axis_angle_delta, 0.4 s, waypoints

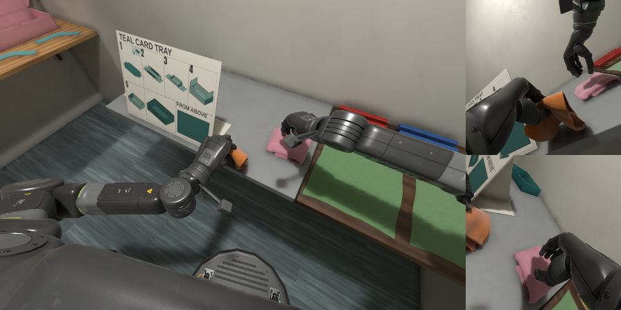R 512 -55 888, 15 9 -98, 86 48 18, 31, tips 15 24 124, 21 70 126, 4 70 125, -13 70 122, -28 73 110. L 418 112 899, 69 -19 -70, -68 17 -72, 4, tips 15 -35 125, 21 -54 127, 3 -54 127, -13 -48 122, -28 -49 110. Base. Head 14 52. Camera 89 19 1358, 55 15 -82, 24 -97 -1

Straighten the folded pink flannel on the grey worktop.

right position: 0.0 0.0 0.0; gripper: 3.1; thumb: 0.0 -0.1 0.0; middle: 0.0 0.0 -0.1; ring: 0.0 0.0 0.0; little: 0.0 0.0 0.0
left position: 0.3 0.4 1.5; rotation: 0.47 0.77 0.44 1.1; gripper: 0.0; thumb: 0.5 -3.8 -1.9; index: -0.2 2.4 -1.1; middle: 0.2 1.3 -0.7; ring: 0.0 0.1 0.0; little: 0.0 0.0 0.0
base: 0.0 0.0 0.0
